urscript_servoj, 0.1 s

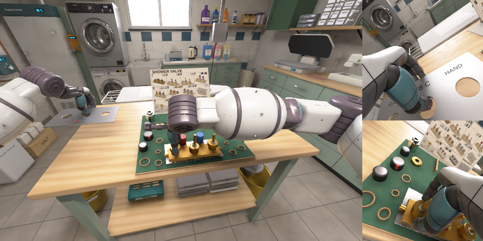R joints 116 42 -86 126 51 -91 87, 658 -63 76, 0 0 -100, 100 -8 0, 31, tips 22 23 153, 22 93 155, 9 56 79. L joints 97 49 -50 89 49 -69 32, 924 344 143, 19 0 -98, -98 0 -19, 50, tips 22 -23 153, 30 -93 155, 6 -94 155. Torso joints 388. Base. Head -10 33. Camera 239 -16 478, 83 -14 -55, -17 -99 0
servoj([2.0315, 0.7409, -1.5096, 2.2045, 0.8896, -1.5890, 1.5222]) # right
rq_move(189) # right
set_thumb([0.022, 0.023, 0.153]) # right
set_index([0.022, 0.093, 0.155]) # right
set_middle([0.009, 0.056, 0.079]) # right
servoj([1.6896, 0.8598, -0.8717, 1.5597, 0.8541, -1.2046, 0.5541]) # left
rq_move(147) # left
set_thumb([0.022, -0.023, 0.153]) # left
set_index([0.030, -0.093, 0.155]) # left
set_middle([0.006, -0.094, 0.155]) # left
set_torso([0.388])
set_base([0.000, 0.000, 0.0000])
set_head([-0.1731, 0.5766])

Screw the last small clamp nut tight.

servoj([2.0223, 0.8498, -1.5021, 2.1988, 0.9755, -1.2609, 1.0835]) # right
rq_move(184) # right
set_thumb([0.021, 0.021, 0.153]) # right
set_index([0.021, 0.094, 0.155]) # right
set_middle([0.009, 0.055, 0.091]) # right
servoj([1.6899, 0.8581, -0.8731, 1.5550, 0.8577, -1.2086, 0.5513]) # left
rq_move(180) # left
set_thumb([0.024, -0.037, 0.151]) # left
set_index([0.030, -0.083, 0.153]) # left
set_middle([0.006, -0.090, 0.154]) # left
set_torso([0.389])
set_base([0.000, 0.000, 0.0004])
set_head([-0.1731, 0.5787])
